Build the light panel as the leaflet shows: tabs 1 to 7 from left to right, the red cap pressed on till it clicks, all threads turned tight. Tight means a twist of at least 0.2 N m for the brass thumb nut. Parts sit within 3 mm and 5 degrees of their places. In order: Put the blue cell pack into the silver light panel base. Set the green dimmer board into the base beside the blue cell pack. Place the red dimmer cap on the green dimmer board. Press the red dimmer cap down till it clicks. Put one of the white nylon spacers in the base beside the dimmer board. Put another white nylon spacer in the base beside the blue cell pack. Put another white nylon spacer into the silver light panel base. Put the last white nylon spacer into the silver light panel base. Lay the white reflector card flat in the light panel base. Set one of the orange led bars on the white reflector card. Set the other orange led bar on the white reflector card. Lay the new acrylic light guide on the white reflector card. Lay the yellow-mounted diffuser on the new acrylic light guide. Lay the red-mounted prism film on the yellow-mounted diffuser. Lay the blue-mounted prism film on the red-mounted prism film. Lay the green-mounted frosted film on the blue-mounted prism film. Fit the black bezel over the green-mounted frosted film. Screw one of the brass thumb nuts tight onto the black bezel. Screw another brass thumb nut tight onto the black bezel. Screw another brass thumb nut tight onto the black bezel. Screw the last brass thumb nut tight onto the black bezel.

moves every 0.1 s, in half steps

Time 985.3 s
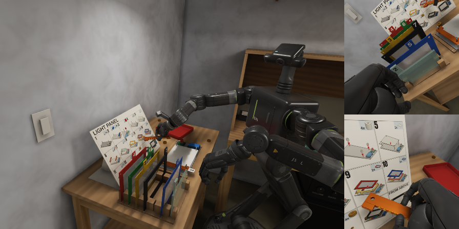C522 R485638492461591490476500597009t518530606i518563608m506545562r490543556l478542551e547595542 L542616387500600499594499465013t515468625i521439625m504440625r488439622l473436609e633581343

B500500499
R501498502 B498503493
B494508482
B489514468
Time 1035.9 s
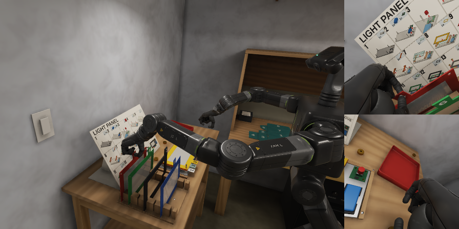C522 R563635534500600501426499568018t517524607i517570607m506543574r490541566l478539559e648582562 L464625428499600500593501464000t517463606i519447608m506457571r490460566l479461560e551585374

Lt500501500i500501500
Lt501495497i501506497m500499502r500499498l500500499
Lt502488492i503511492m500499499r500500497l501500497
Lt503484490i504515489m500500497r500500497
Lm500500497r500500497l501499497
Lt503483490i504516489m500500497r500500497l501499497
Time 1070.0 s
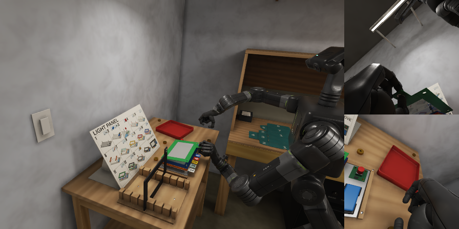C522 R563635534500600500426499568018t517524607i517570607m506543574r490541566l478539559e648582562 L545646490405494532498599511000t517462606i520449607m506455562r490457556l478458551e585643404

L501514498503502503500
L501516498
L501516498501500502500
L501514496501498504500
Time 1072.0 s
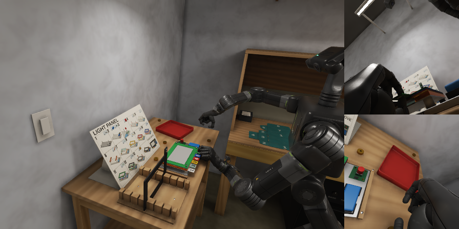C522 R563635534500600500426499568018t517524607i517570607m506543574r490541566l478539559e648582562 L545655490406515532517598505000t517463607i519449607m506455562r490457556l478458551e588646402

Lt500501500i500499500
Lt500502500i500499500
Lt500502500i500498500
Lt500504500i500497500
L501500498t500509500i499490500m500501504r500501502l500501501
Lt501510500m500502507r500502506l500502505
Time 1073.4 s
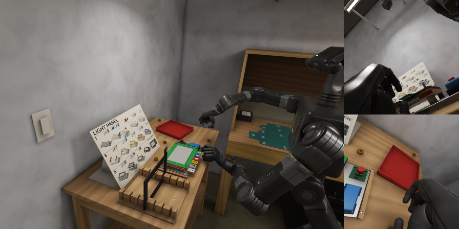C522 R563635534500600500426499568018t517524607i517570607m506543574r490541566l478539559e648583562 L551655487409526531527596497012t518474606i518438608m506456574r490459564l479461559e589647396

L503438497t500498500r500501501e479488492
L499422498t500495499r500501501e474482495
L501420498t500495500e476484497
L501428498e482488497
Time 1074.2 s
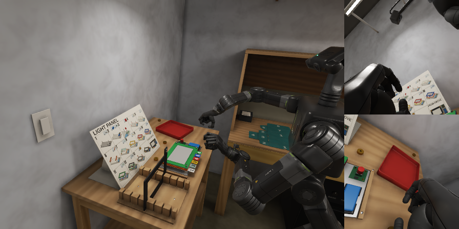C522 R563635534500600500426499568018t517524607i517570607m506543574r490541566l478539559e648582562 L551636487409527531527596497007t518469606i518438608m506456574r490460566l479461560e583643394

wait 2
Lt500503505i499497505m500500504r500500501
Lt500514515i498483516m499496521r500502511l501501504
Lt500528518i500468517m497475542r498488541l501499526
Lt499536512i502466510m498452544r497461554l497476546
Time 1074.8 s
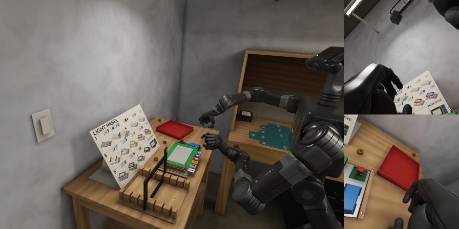C522 R563635534500600500426499568018t517524607i517570607m506543574r490541566l478539559e648582562 L551636487409526531527596497032t518482621i516420623m505452597r490462582l480463568e583643394

Lt499529503i505475501m499443528r496435541l491443540
Lt498516498r499451517l492438516
Lt498507498m500481500r501475500l497462498
Lr501488497l500484494
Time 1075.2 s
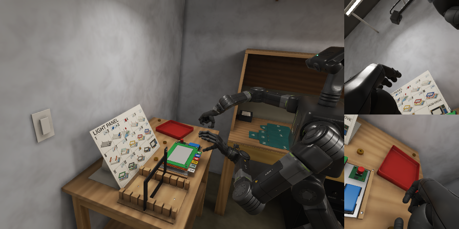C522 R563635534500600500426500568018t517524607i517570607m506543574r490541566l478539559e648582562 L551636487409526531527596497096t516511623i521395624m504396625r487402623l472402606e583643394

L500494494499500498500t499495501i500502501m500503500r500497498l501507503
L483484481496500486500t500488501i500508501m500510500r500505499
L461472462490500475500t500484501i500511501m500513500r500512500l500510504
L439460444485502463500t500487500i500512500m500512500r500512500l500510502e461468439
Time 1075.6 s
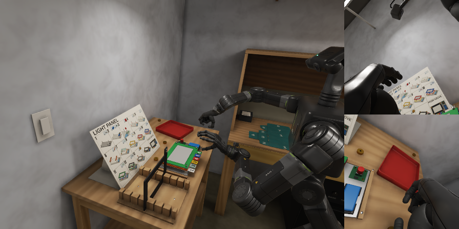C522 R563635534500600500426500568018t517524607i517570607m506543574r490541566l478539559e648582562 L549634485410532530532595495087t515503624i521401626m504402625r488402622l472408608e582642391

L428454432482504453500t500488500i500511500m500512500r500512500l500512500e453456431
L422448429481504449500t500487500i500511500m500512500r500512500l500508499e448444432
L422448429479504449500t500487500i500511500m500512500r500512500e449438438
L422448429479504449500t500489500i500511500m500512500r500512500l500506499e449430446
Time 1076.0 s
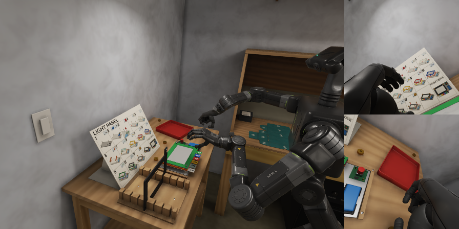C522 R563635534500600500426499568018t517524607i517570607m506543574r490541566l478539559e648582562 L533626471428564525562576482052t515485624i521417626m504419625r488419622l473422609e572632378

L422452429480504447500t500491500i500512500m500512500r500512500l500511500e449424451
L422450431480504447500t500491500i500512500m500512500r500512500l500507500e454420458
L422452431480504447500t500491500i500512500m500505500r500505500l500505500e458418465
L420452430480504447500t500497500i500506500m500505500r500505500l500503500
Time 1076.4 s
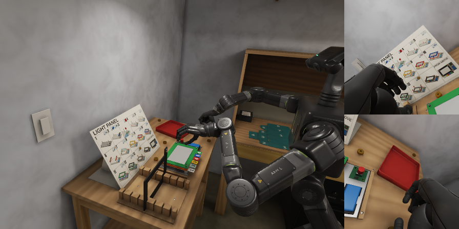C522 R563635534500600501426499568018t517524607i517570607m506543574r490541566l478539559e648582562 L519617457455588516583547471027t515474625i521432626m504433625r488433622l473431609e563617369

L420454430480502447500i500501500m500501500
L423456435481502447500t500495499i500503499m500503500r500502500l500501500
L428462438482504452500t500498500i500502500
L447488452488504461500t500496499i500503499
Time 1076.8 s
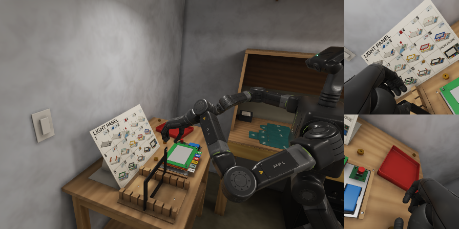C522 R563635534500600501426499568018t517524607i517570607m506543574r490541566l478539559e648582562 L504610444489599504593512465020t515470624i521436625m504435625r488435622l473433609e557604369

L467514468492502475500t501492498i500505499m500503499
L486520484495500488500t500501500i500499500m500501500
L495508495m500499500
L502500501
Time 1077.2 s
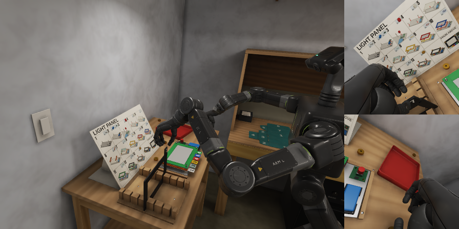C522 R563635534500600501426499568018t517524607i517570607m506543574r490541566l478539559e648582562 L499612439501600500593499464017t515469624i521437625m504437625r488435622l473433609e556601370

Lm500499500
hold
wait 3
L504498501
hold
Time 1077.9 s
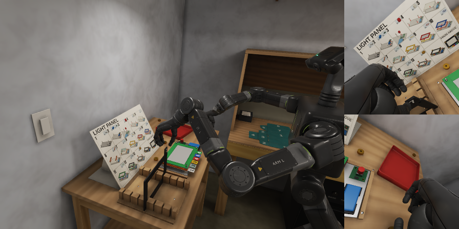C522 R563635534500600501426499568018t517524607i517570607m506543574r490541566l478539559e648582562 L500612440500600500593500464020t515471624i521436625m504435625r488435622l473433609e556602370

L504498501
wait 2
L502512501500502500500
L501524502
L502532501
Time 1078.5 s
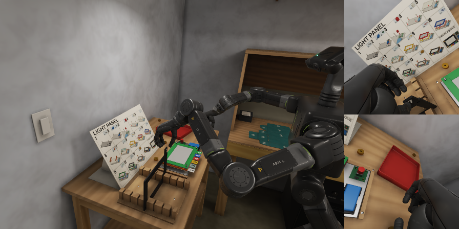C522 R563635534500600501426499568018t517524607i517570607m506543574r490541566l478539559e648582562 L500615440500600500593499463020t515471624i521436625m504435625r488435622l473433609e556603370

L502530501
L502528499
L502526501
L502516501
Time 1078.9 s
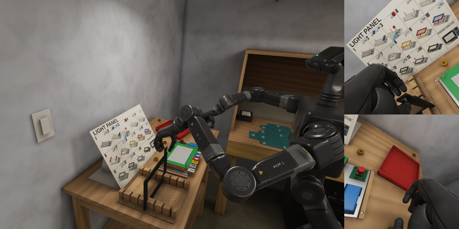C522 R563635534500600501426499568018t517524607i517570607m506543574r490541566l478539559e648582562 L499621440500600500593500463020t515471624i521436625m504435625r488435622l473433609e557605369

hold
hold
Lt500498500i500502500m500502500r500503500l500503500
Lt500496500i500504500m500505500r500505500l500505500
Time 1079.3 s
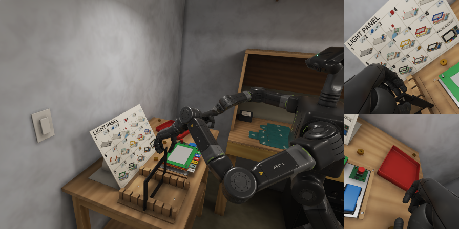C522 R563635534500600501426499568018t517524607i517570607m506543574r490541566l478539559e648582562 L499622440500600500593500463020t515471624i521436625m504436625r488436622l472433609e558606369

Li500505500r500505500l500505500
Lt500496500i500505500m500505500r500505500l500505500
Lt500497500i500505500m500505500r500505500l500505500
Lt500497500i500505500m500505500r500505500l500505500
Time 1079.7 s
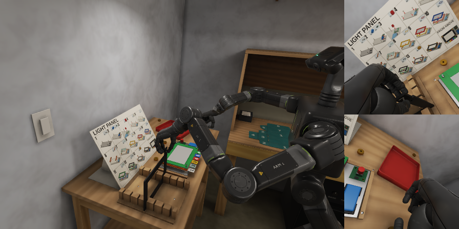C522 R563635534500600501426499568018t517524607i517570607m506543574r490541566l478539559e648582562 L499622440500600500593500463008t515465624i521443625m504443625r488443622l472441609e558606369

Lt500497500i500505500m500505500r500505500l500505500
Lt500496500i500505500m500505500r500505500l500505500
Lt500496500i500505500m500505500
Lt500494498i500503499m500501499r500504500l500504500
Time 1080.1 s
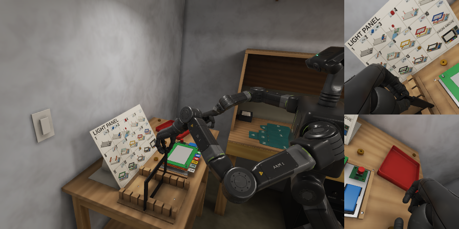C522 R563635534500600501426499568018t517524607i517570607m506543574r490541566l478539559e648582562 L499622440500600500593500463002t515464625i521447626m504447626r488448622l472447609e558606369

Lt501486495i500506497m500502498
Lt502479491i499509495m500504497
Lt502481492
Lt502481493i499512495m501507497r500502500l501502500
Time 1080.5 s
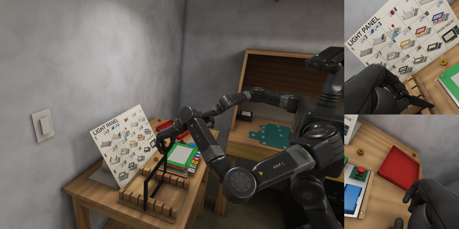C522 R563635534500600501426499568018t517524607i517570607m506543574r490541566l478539559e648582562 L499622440500600500593500463000t515461623i521446625m503446625r488451622l472449609e558606369

Lt502482493
hold
hold
L502476499
L502452499
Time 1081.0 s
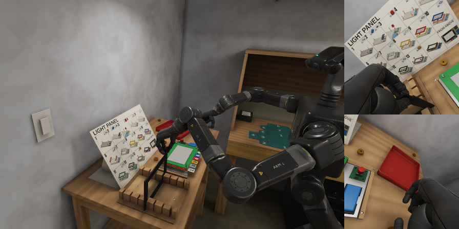C522 R563635534500600501426499568018t517524607i517570607m506543574r490541566l478539559e648582562 L499621440500600500593500463000t515461624i522446625m504446626r488452622l473451609e557606369

L504428501501500502500
L506424502502502507500
L516434511506502516500
L526452518508504525500m500508496e502494486
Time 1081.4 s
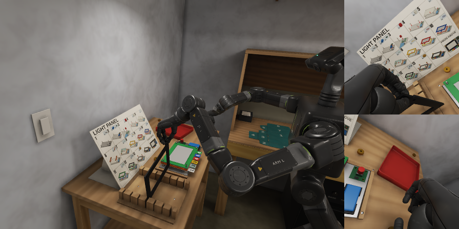C522 R563635534500600501426499568018t517524607i517570607m506543574r490541566l478539559e648582562 L500608441495600502593505463000t515461624i522447625m504446626r488452622l473451609e555601370

L536478529509504534500
L540494534510504538500
L545506540512504541500
L546508538512504541500
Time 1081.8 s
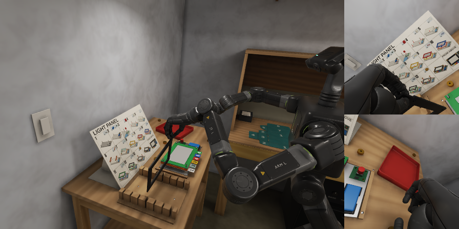C522 R563635534500600501426499568018t517524607i517570607m506543574r490541566l478539559e648582562 L506606447472595509588530462000t515461624i522447625m504446626r488452622l473451609e558605366

L546510538510504540500
L546510538510504540500
L545510540512506541500
L545510540512506541500
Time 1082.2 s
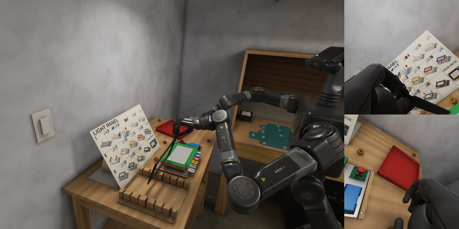C522 R563635534500600501426499568018t517524607i517570607m506543574r490541566l478539559e648582562 L514608455448584517575554462000t515461624i522446626m504446626r488452622l473451609e562613365

L543510539512504541500
L545514540511504543500
L543516539511504543500e527548514
L545518540509504542500e529546516
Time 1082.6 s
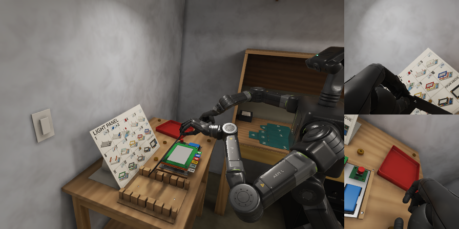C522 R563635534500600501426499568018t517524607i517570607m506543574r490541566l478539559e648582562 L521610463428565525556575466000t516461624i522446626m504447626r488452622l473451609e567623367

L543520539509502542500e530546521
L545524541509502542500e533548524
L545528541511502543500e534548526
L544530543509502542500t501483494i498514494m501507496e531542529
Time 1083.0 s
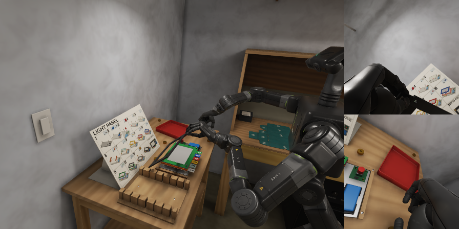C522 R563635534500600501426499568018t517524607i517570607m506543574r490541566l478539559e648582562 L528613470415545529536588469000t516461624i522445626m504447626r488452622l473451609e573632372

L546534544509502542500
L545538546509502544500
L547544546509502544500
L547550548507502543500
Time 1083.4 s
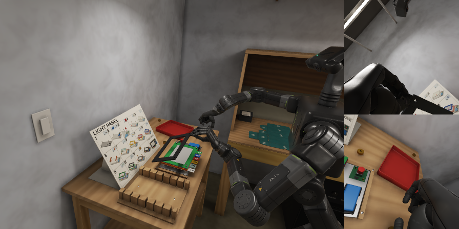C522 R563635534500600501426499568018t517524607i517570607m506543574r490541566l478539559e648582562 L537621481407514533506597476000t517461624i520444626m504448625r488452622l473451609e579639379

L547552546505500541500
L545554546506500539500
L542550543507500535500
L535546537506500531500t499484493i500516493m500505497
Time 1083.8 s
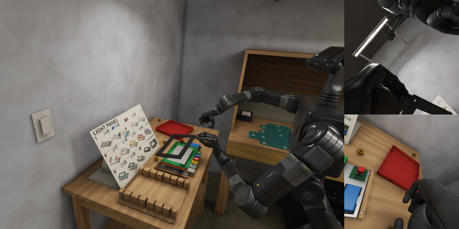C522 R563635534500600501426499568018t517524607i517570607m506543574r490541566l478539559e648582562 L545630489406491533484597480000t517461624i520444626m504448625r488452622l473451609e584644391

L529540531503498526500
L524536525502498521500
L521528520501500519500
L517520515502500515500
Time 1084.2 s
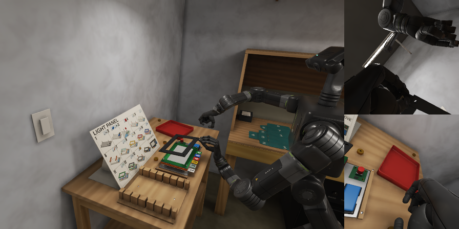C522 R563635534500600500426499568018t517524607i517570607m506543574r490541566l478539559e648582562 L551638495409473532467593482000t517461623i522445626m504448625r488452622l473451609e587645402

L510510509
Lt498484494
hold
hold
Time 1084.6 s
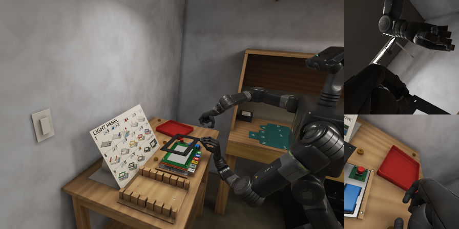C522 R563635534500600500426499568018t517524607i517570607m506543574r490541566l478539559e648582562 L553639497410470532463591483000t517461623i522445626m504448625r488452622l473451609e588645405

L501498496499500502500
L501500496
L501506498500498500500
L501512498499494498500
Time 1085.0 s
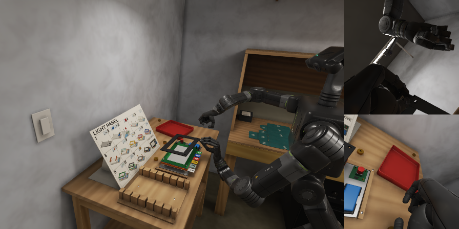C522 R563635534500600500426499568018t517524607i517570607m506543574r490541566l478539559e648582562 L552640497410470532463591483000t517461624i522445626m504448625r488452622l473451609e589645405

L501518498499492496500
L501520498499492496500
L501518498499492496500t497484494i497516494
L499516498499492498500
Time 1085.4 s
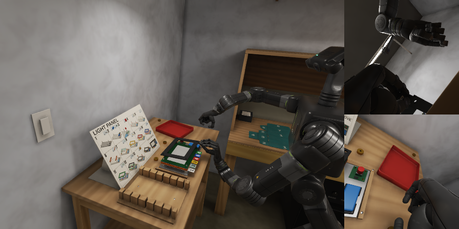C522 R563635534500600500426499568018t517524607i517570607m506543574r490541566l478539559e648582562 L552644497407473527467592480000t517461624i521445626m504448625r488452622l473451609e592646407

L501510498
L501504498500498500500
hold
hold
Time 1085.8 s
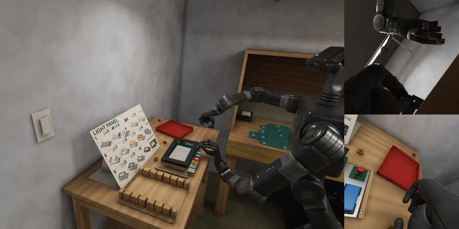C522 R563635534500600500426499568018t517524607i517570607m506543574r490541566l478539559e648582562 L552646497407474525469593479000t516461624i518445626m504449624r488452622l473451609e593647408

hold
Lt497483493m501503498
L499496496
L498496493
hold
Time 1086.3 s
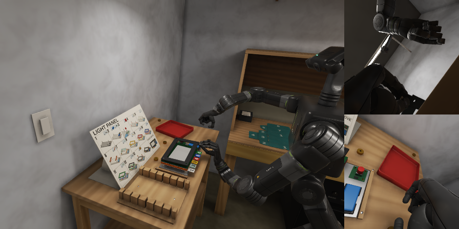C522 R563635534500600500426499568018t517524607i517570607m506543574r490541566l478539559e648582562 L552646497407474525469593479000t516461623i518444626m505449624r488452622l473451609e593647408

hold
Lt497484494i502517493m500503499
hold
hold
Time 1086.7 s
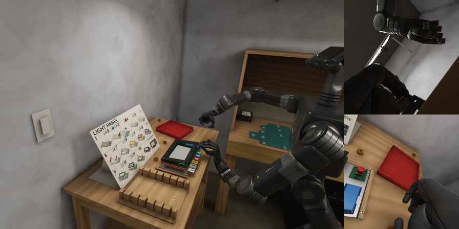C522 R563635534500600500426500568018t517524607i517570607m506543574r490541566l478539559e648582562 L552646496407474525469593479000t517461624i523445626m505448625r488452622l473451609e593647408

L499498498496500501500t495484494i497515494m500504498
L500496500490500499500
L500496500488500499500
L501496498486500498500i499517493
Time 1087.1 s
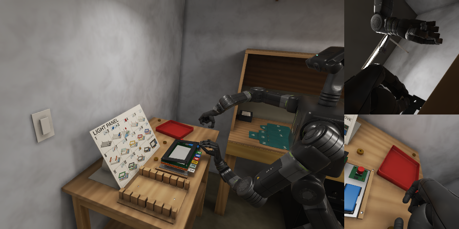C522 R563635534500600500426499568018t517524607i517570607m506543574r490541566l478539559e648582562 L552646497406476526470592475000t516461624i520444626m504448625r488452622l473451609e592647406

L501498498486500498500
L500496500488500499500
L500496500492500500500
hold
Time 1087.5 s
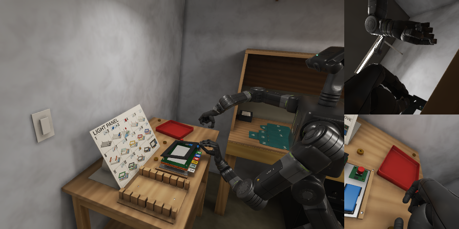C522 R563635534500600500426499568018t517524607i517570607m506543574r490541566l478539559e648582562 L552646497406480527471590468000t515462624i520445626m504448625r488452622l473451609e591647402

hold
hold
hold
L501498498506500502500
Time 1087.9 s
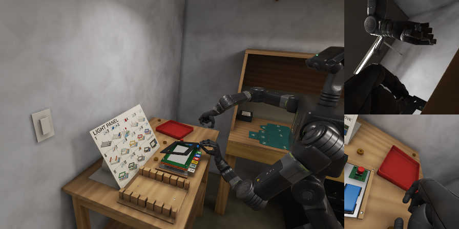C522 R563635534500600500426500568018t517524607i517570607m506543574r490541566l478539559e648582562 L552646497406480528471590467000t515462624i520446626m504448625r488452622l473451609e590647402

L502498499510498501500
L502496499515498500500
L502496499515496500500
L502496501517496499500
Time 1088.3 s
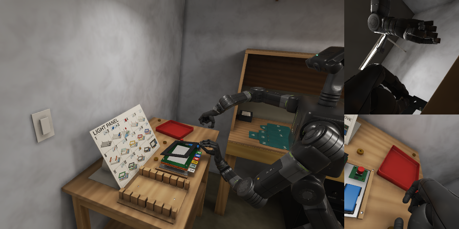C522 R563635534500600500426499568018t517524607i517570607m506543574r490541566l478539559e648582562 L552646497406479525472592473000t515462624i520446626m504448625r488452622l473451609e592647406

L502498501515496498500
L504498499515498500500
L505498497513498499500
L502498499508498500500
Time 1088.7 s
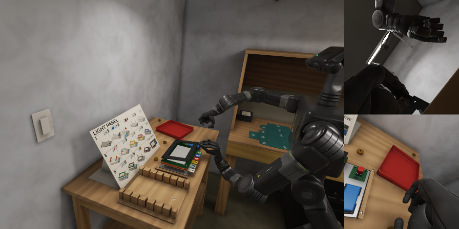C522 R563635534500600500426499568018t517524607i517570607m506543574r490541566l478539559e648582562 L552646497405477521473595483000t515462624i520446626m504448625r488452622l473451609e595647411

L501498498
hold
hold
L499504496501502504500
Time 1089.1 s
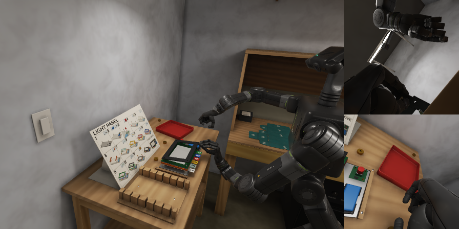C522 R563635534500600500426499568018t517524607i517570607m506543574r490541566l478539559e648582562 L552646497405477520474595484000t515462624i520446626m504448625r488452622l473451609e596647412

L499512496500504506500
L499516496500504506500
L501514498
L502514499501500502500
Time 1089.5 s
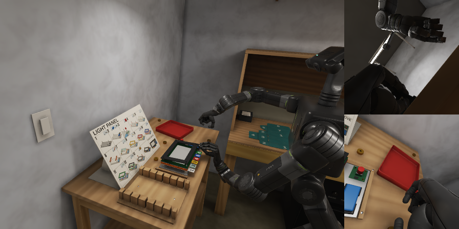C522 R563635534500600500426499568018t517524607i517570607m506543574r490541566l478539559e648582562 L552649497406474522470594485000t515462624i520446626m504448625r488452622l473451609e596647414

L502514499
L503512497504500495500
L501510496504502485500
L502506499505502474500t498484494i499516493
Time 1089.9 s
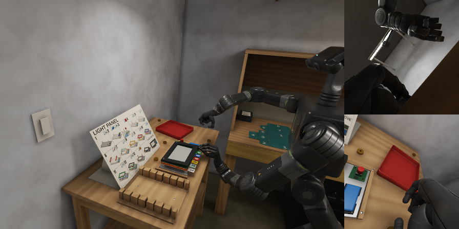C522 R563635535500600500426500568018t517524607i517570607m506543574r490541566l478539559e648582562 L552652497405479522476596488000t514462624i520446626m504448625r488452622l473451609e598647415

L501506496505502468500
L501502496506502462500
L499500496506502462500
L499500496507500467500t500483493
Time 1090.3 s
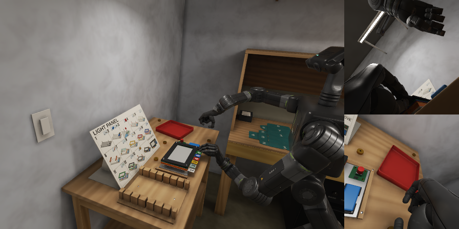C522 R563635535500600500426499568018t517524607i517570607m506543574r490541566l478539559e648582562 L552653497403502523500600492000t513462624i518447625m504448625r488452622l473451609e600650410

L499502496505498474500
hold
L499502496500500494500
hold
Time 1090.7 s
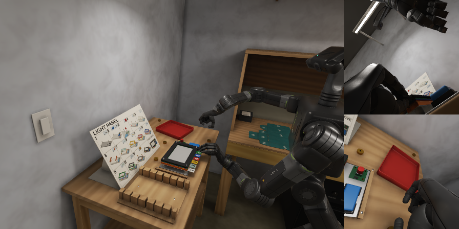C522 R563635534500600500426499568018t517524607i517570607m506543574r490541566l478539559e648582562 L552653497403510522509599494000t513462624i518447625m504447625r488452622l473451609e602651409

hold
hold
L501506498494500500500
L501510498489498501500
L501508498499498496500
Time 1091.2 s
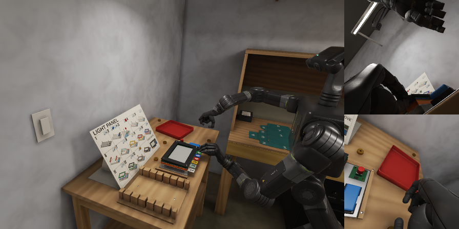C522 R563635534500600500426499568018t517524607i517570607m506543574r490541566l478539559e648582561 L553654497403510522509599491000t513462624i518447625m504447625r488452622l473451609e601651408

L499504498511496489500
L497502495516498488500e504500509
L498502493511500491500t502482494m500504499
L500502494495500496500r500503498
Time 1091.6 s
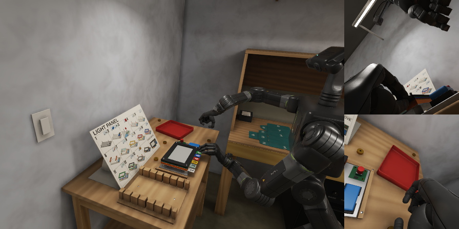C522 R563635535500600500426499568018t517524607i517570607m506543574r490541566l478539559e648582562 L553654497403514522514599498000t513462624i518448625m504447625r488452622l473451609e602651410

L500502494481500503500
L501504496480500505500
L501504498486502504500
L499504498501502504500
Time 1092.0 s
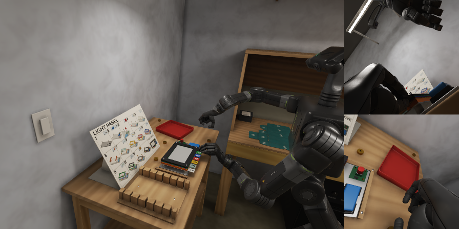C522 R563635534500600500426499568018t517524607i517570607m506543574r490541566l478539559e648582561 L553654497403515521513598488000t514462624i518447625m504447625r487454621l473451609e601651407

L499504496510500507500t502482493m500505498r501500500
L499504496510500507500
hold
hold
